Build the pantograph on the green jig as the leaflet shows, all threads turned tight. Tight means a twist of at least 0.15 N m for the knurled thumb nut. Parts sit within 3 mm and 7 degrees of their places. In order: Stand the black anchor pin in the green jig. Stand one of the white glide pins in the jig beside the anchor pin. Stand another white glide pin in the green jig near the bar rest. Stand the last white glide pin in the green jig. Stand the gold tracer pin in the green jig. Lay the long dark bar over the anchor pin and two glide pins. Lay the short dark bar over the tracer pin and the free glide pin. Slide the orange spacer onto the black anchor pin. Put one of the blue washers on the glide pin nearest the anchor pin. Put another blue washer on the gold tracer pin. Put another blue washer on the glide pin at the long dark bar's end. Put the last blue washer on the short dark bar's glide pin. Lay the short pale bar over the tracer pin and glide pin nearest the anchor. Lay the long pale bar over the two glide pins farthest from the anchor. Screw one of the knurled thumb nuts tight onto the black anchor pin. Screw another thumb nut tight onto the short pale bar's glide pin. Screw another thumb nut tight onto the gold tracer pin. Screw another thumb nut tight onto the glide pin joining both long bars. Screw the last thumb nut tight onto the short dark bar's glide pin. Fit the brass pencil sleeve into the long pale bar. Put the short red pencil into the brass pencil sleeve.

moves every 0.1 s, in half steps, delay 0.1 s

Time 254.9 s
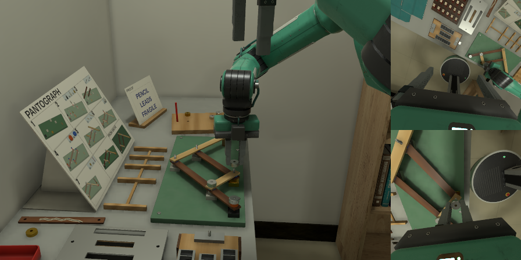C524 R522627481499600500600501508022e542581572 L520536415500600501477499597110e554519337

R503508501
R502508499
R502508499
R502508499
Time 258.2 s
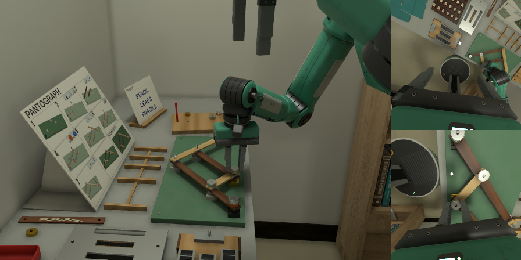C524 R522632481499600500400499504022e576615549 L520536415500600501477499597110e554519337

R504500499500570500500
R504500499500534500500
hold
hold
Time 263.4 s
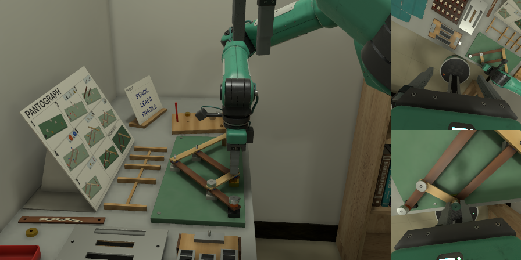C524 R522633481499600500518500598023e532566574 L520536415500600501477499597110e554519337

R504498499500594500500
R504500499500596500500
R504500499498594501500
R504498499498596501500
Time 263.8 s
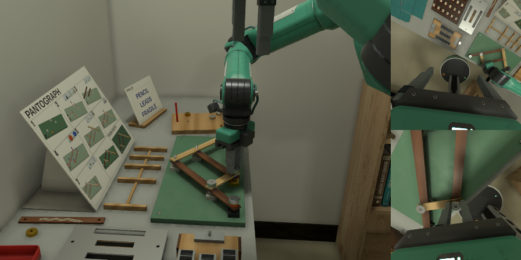C524 R522633481499600500571500571023e534570573 L520536415500600501477499597110e554519337

R504498499500594500500
R504498499500594500500
R502498499500596500500
R502498499498596501500
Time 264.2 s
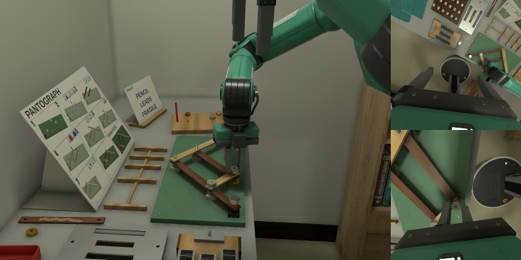C524 R522633481499600500599501510023e538576573 L520536415500600501477499597110e554519337

R502498499498594501500
R502500499500594500500
R502500499500594500500
R502500499501596502500
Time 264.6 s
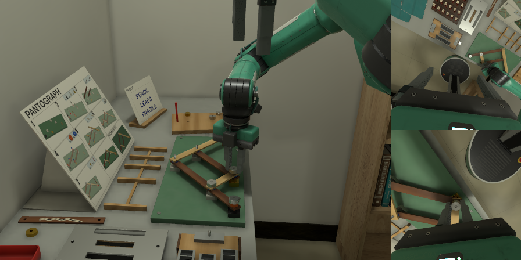C524 R522633481500600500583500445023e543581573 L520536415500600501477499597110e554519337

R502498499501596502500
R502498499501594502500
R502498499500594500500
R502498499498596501500
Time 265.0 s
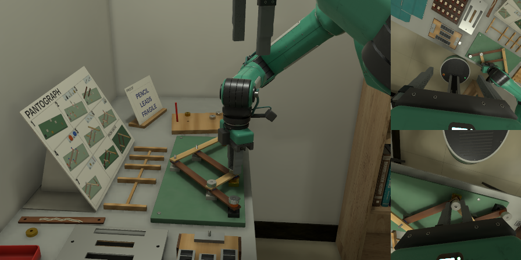C524 R522633481500600500521500402023e549590570 L520536415500600501477499597110e554519337

R502500499501596502500
R502500499501596502500
R503500501501594502500
R503498501500594500500
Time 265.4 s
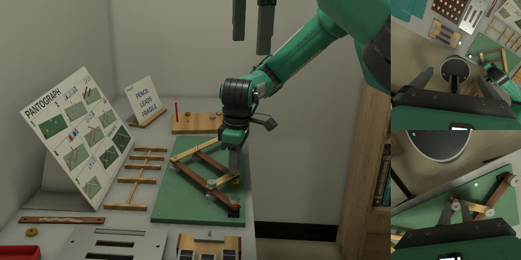C524 R522633481499600500461500408023e554595568 L520536415500600501477499597110e554519337

R503498501500594500500
R503498501500594500500
R503498501501594502500
R503500501500594500500
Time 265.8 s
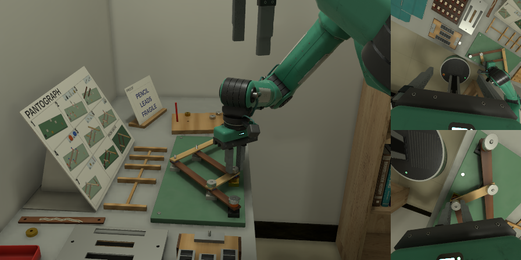C524 R522633481499600499412499453023e562603563 L520536415500600501477499597110e554519337

R504500499500596500500
R504498499500596500500
R504498501500586500500
R503498501500552500500
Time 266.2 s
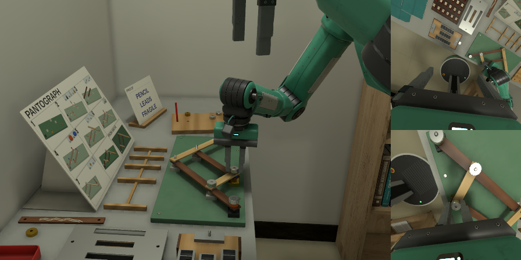C524 R522633481499600500402499520023e571611555 L520536415500600501477499597110e554519337

hold
R503498501500502500500
R503498501500500500500
hold
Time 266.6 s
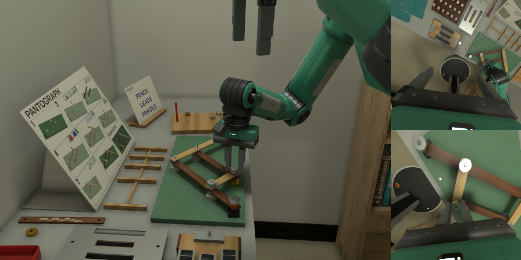C524 R522633481499600499406500535023e574613551 L520536415500600501477499597110e554519337

R503498501500490500510
R503498501500454500508
R502498499500420500500
R502498499502404499500
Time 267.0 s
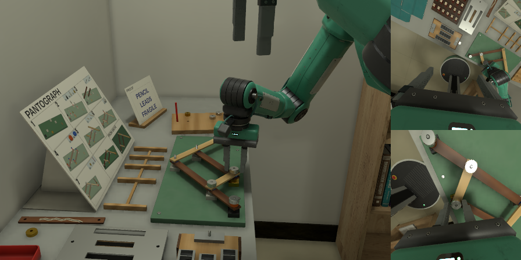C524 R522633481499600500401499515031e572612554 L521536415500600501477499597110e554519337

R502498499502402499500
R502498499500400500500
R502498499499400498500
R503498501499402498500
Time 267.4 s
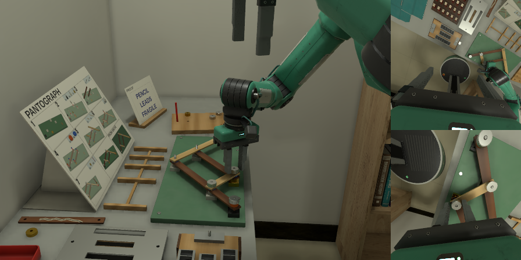C524 R522633481499600500416499446031e562603562 L520536415500600501477499597110e554519337

R502498499499402498500
R502498499500400500500
R500498500500402500500
R502498499499402498500
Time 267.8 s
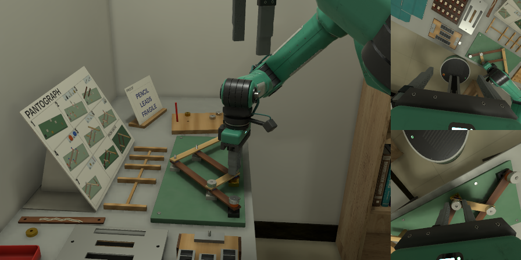C524 R522633481499600500472500404031e554595568 L520536415500600501477499597110e554519337

R502498499499402498500
R502498499500402500500
R502498499500402500500
R502496499500400500500
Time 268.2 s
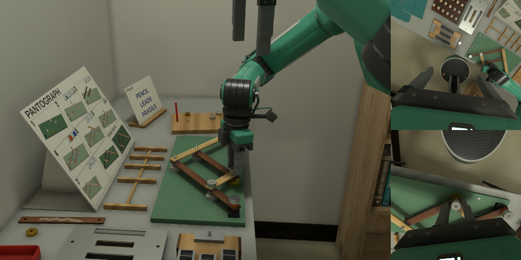C524 R522633481499600500542500409031e547587571 L520536415500600501477499597110e554519337

R502496499500402500500
R502498499500402500500
R502498499499400498500
R502498499499402498500
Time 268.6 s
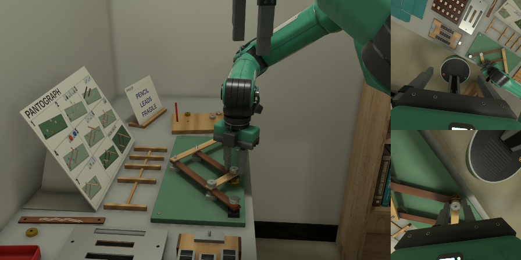C524 R522633481499600500595501468031e541578573 L520536415500600501477499597110e554519337

R502498499500402500500
R503498501500402500500
R502498499500400500500
R502498499502400499500
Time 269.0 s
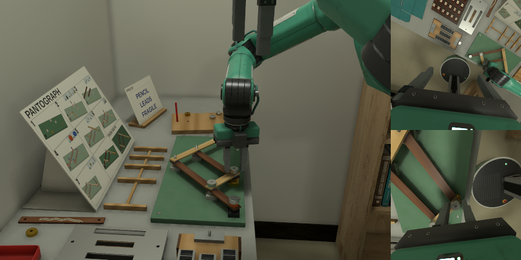C524 R523633481499600500593501538031e537573574 L520536415500600501477499597110e554519337

R502498499502400499500
R502498499500402500500
R502498499500402500500
R502498499500402500500
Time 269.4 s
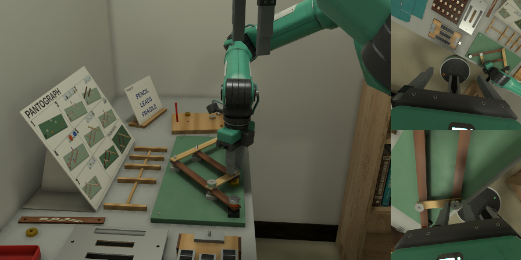C524 R522633481499600500552500585031e534569574 L520536415500600501477499597110e554519337

R502498499500402500500
R502498499500402500500
R502498499500402500500
R502498499502402499500
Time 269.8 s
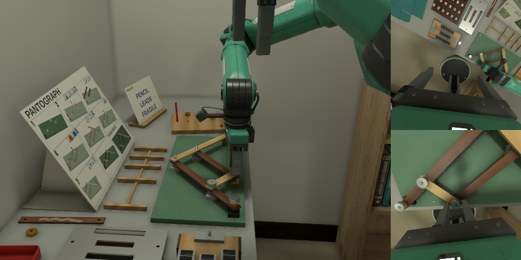C524 R523633481499600499475500597031e530562574 L520536415500600501477499597110e554519337

R502498499502400499500
R502498499500410500500
R502498499500446500500
R502498499500480500500
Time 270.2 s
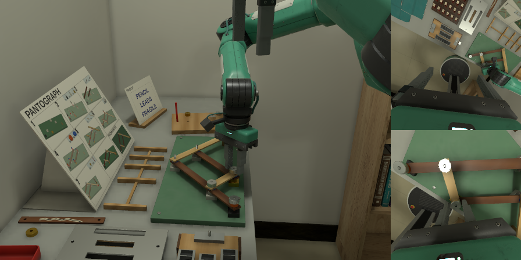C524 R523633481500600500427500568031e528559573 L520536415500600501477499597110e554519337

hold
hold
R503498501500510500485
R503498501500544500500
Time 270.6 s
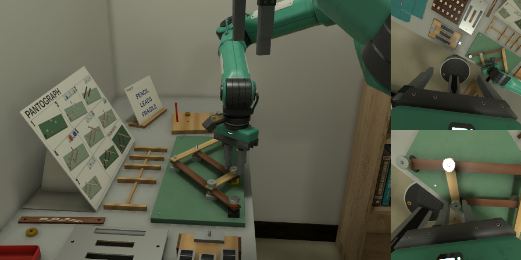C524 R522633481500600500425500566031e527558573 L520536415500600501477499597110e554519337

R502498499500578500500
R502498499500596500500
R502498499501600502500
R502498499501600502492
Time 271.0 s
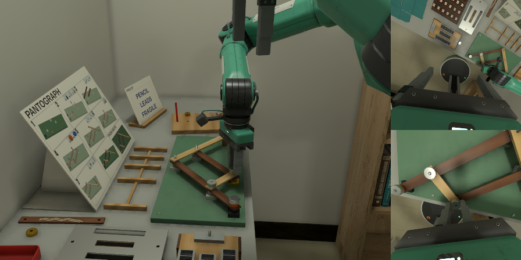C524 R523633481500600500480500598023e530563573 L520536415500600501477499597110e554519337

R502498499500598500500
R503498501500598500500
R503498501500598500500
R503498501500600500500
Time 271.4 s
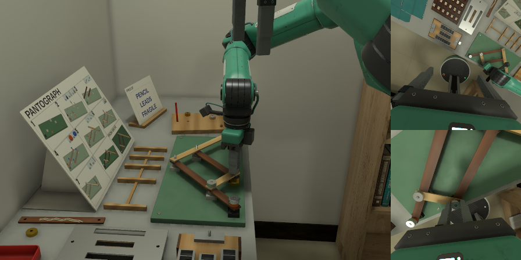C524 R522633481500600500549500587023e533568574 L520536415500600501477499597110e554519337

R503500501501598502500
R503500501501600502500
R503498501500600500500
R503498501500598500500
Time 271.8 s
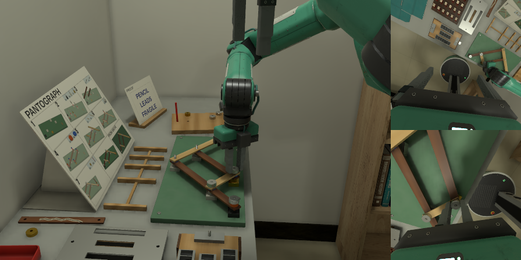C524 R522633481499600500594501533023e537574574 L520536415500600501477499597110e554519337

R504498501500598500500
R504498501500600500500
R504498501500600500500
R503498501500598500500
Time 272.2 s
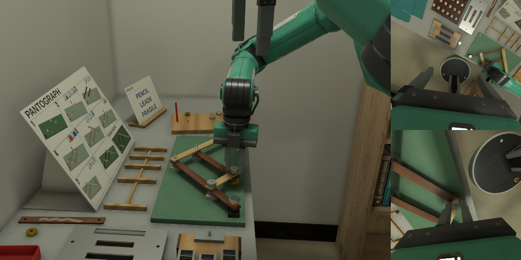C524 R522633481499600500596500472023e540578574 L520536415500600501477499597110e554519337

R503498501500600500500
R504498501500600500500
R504498501501600502500
R504498501502598499500
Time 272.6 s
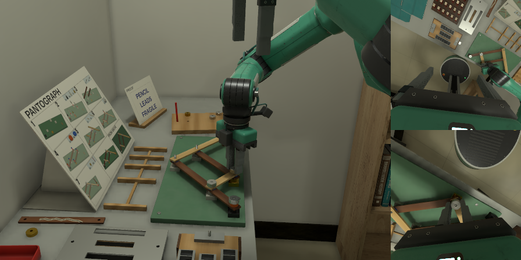C524 R522633481499600499553500415023e545584572 L520536415500600501477499597110e554519337

R503498501502598499500
R503498501500598500500
R503498501501598502500
R504500501500598500500
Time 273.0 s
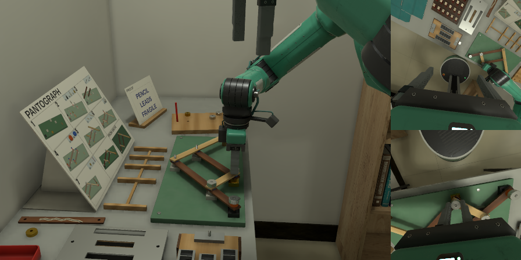C524 R522633481499600499476499403023e553593569 L520536415500600501477499597110e554519337

R504500501500600500500
R504498501502600499500
R504498501502598499500
R504498501500598500500
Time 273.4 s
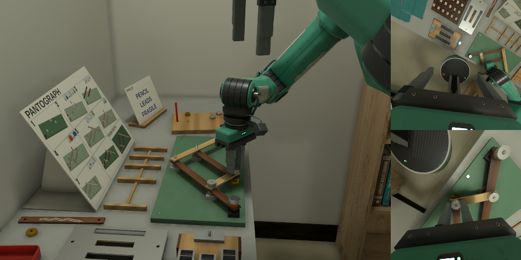C524 R522633481499600500423499436023e558599566 L520536415500600501477499597110e554519337

R504500499500600500500
R504500499500598500500
R504498499500598500500
R504498499500590500500
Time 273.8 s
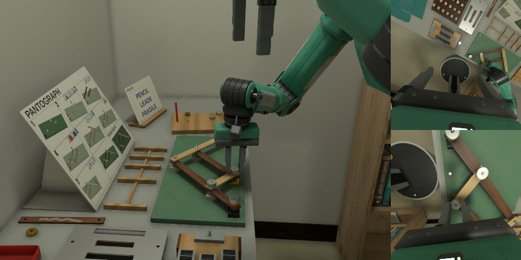C524 R522633481499600500400499502023e567608559 L520536415500600501477499597110e554519337

R504498499500556500500
hold
hold
R504498499499498498510
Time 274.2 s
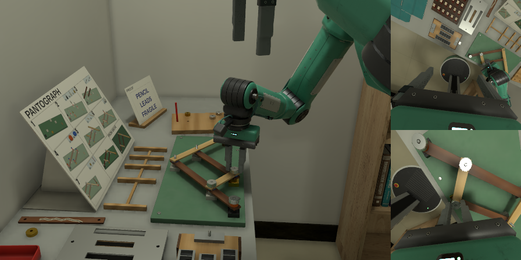C524 R522633481499600500406499535023e573612553 L520536415500600501477499597110e554519337

R502498499499474498508
R502498499500436500500
R500498500500410500500
R502498499500402500500
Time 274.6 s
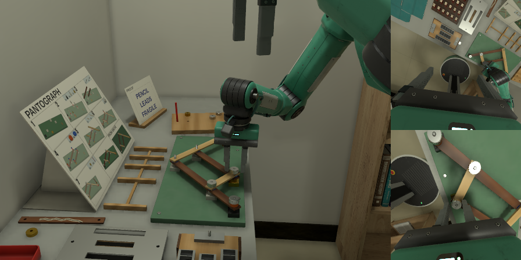C524 R523633481499600500400499507031e570610556 L521536415500600501477499597110e554519337

R500498500499402498500
R502498499499402498500
R502498499500402500500
R502496499500402500500
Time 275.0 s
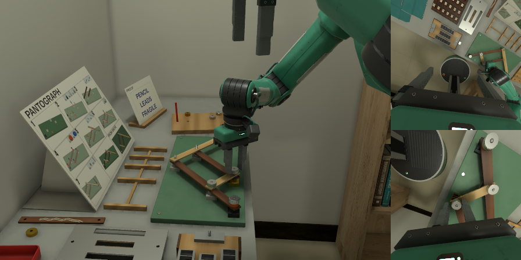C524 R522633481500600500421500439031e560601564 L520536415500600501477499597110e554519337

R502496499500402500500
R500498500500400500500
R500498500500402500500
R502498499499404498500
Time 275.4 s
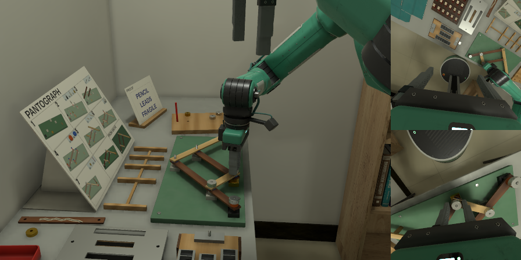C524 R522633481499600500480500402031e552593569 L520536415500600501477499597110e554519337

R502498499501402497500
R502498499500402500500
R502496499500400500500
R502496499500402500500
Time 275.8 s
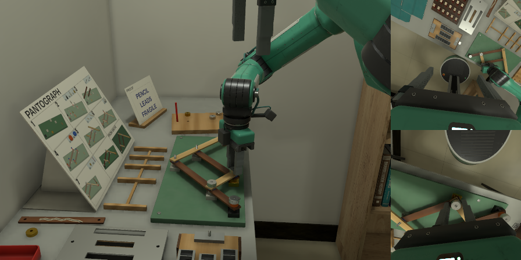C524 R522633481499600500549500413031e546585572 L520536415500600501477499597110e554519337

R502498499500402500500
R502498499500402500500
R502498499500402500500
R502498499500402500500
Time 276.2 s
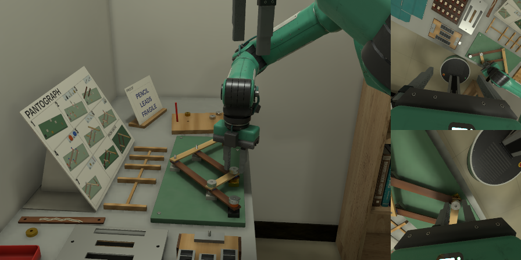C524 R522632481499600500594501466031e541579573 L520536415500600501477499597110e554519337

R500498500502402499500
R500496500502402499500
R502496499499402498500
R504498499499400498500
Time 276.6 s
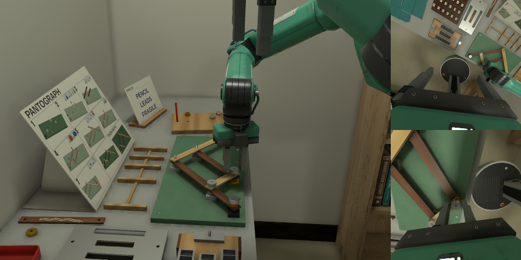C524 R522632481499600500593501536031e536573574 L520536415500600501477499597110e554519337

R502498499500402500500
R502498499500402500500
R502498499500402500500
R502498499500400500500
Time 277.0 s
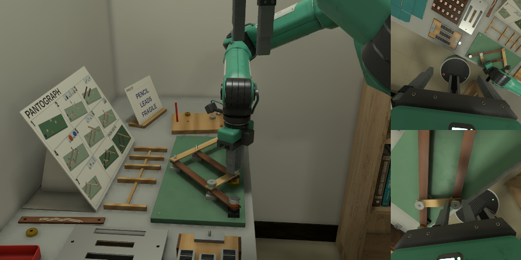C524 R522632481500600500547501588031e533568574 L520536415500600501477499597110e554519337

R502498499502402499500
R502498499502402499500
R502498499500402500500
R500496500500402500500
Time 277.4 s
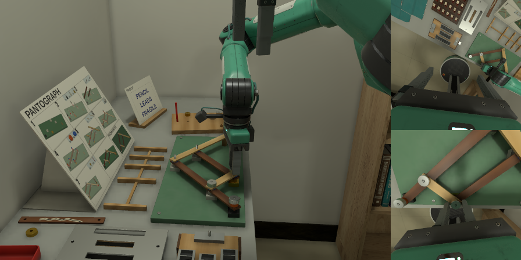C524 R522632481500600500477500597031e530563573 L520536415500600501477499597110e554519337

R502496499500402500500
R502498499500426500500
R502498499500464500500
R502498499
